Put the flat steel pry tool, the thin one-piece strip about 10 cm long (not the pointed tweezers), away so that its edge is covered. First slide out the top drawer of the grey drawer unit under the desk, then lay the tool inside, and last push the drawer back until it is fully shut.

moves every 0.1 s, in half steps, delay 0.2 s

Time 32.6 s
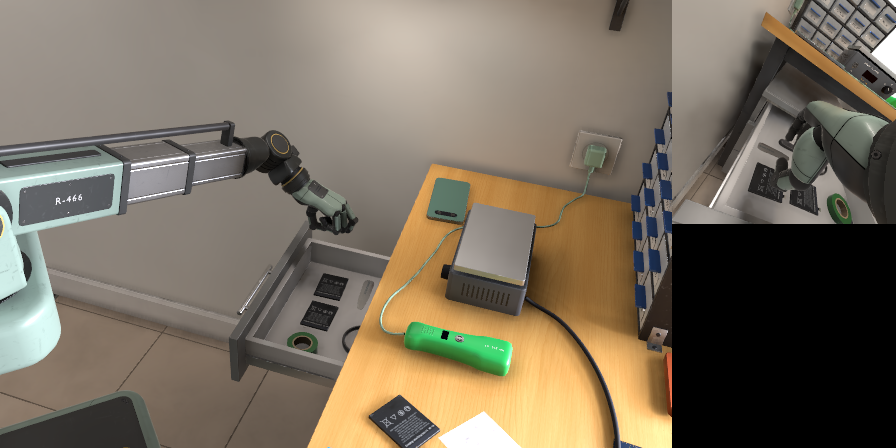C536 R504725555520598496591480463017t517524607i517569608m506543574r490540566e450675546

R375514555487510481500
R381532554487510479500
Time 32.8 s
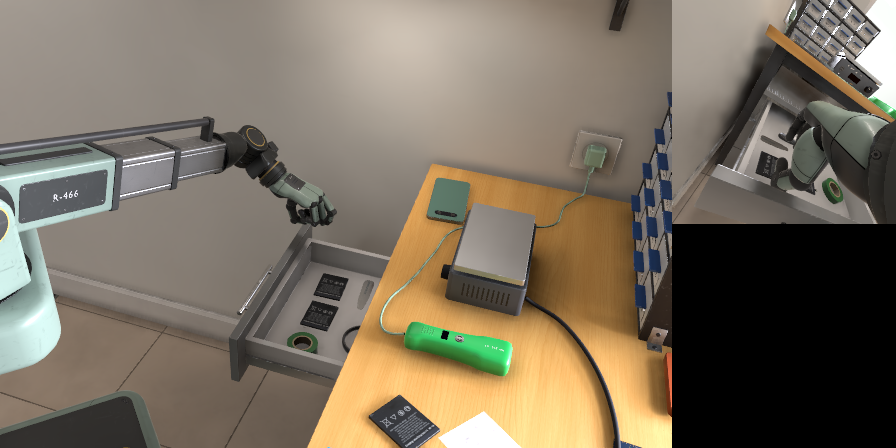C536 R493725560526596492588473461017t517524607i517569608m506543574r490540566e439677553

R402560543489508481500
R437592529489506485500
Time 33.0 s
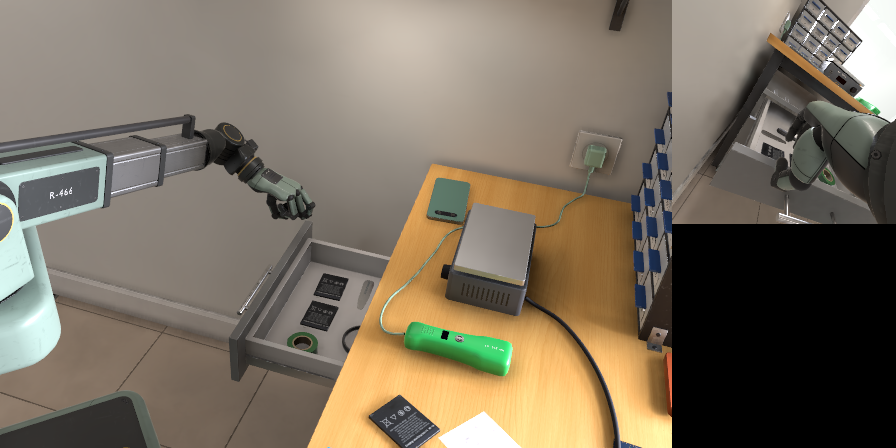C536 R482726565531594487585466460017t517524607i517569608m506543574r490540566e429682560

R477604513493506490500
R502598504496504496500
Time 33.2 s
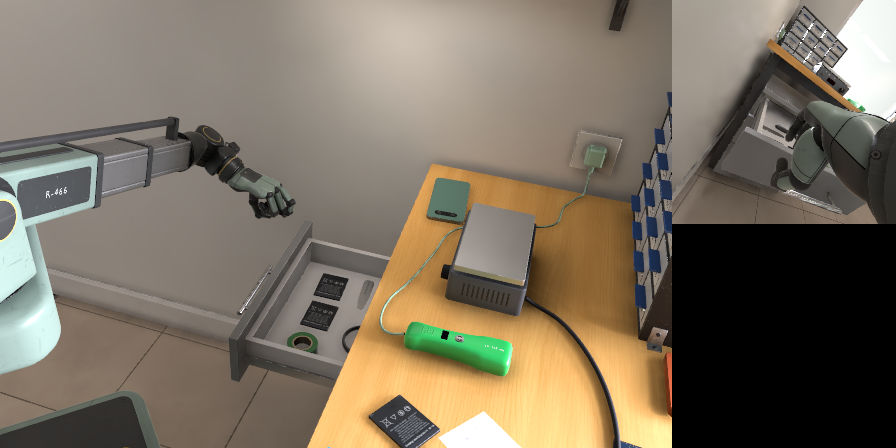C536 R474732569537591483581459459017t517524607i517569608m506543574r490540566e422690565

R522574495498502498500
R537552488
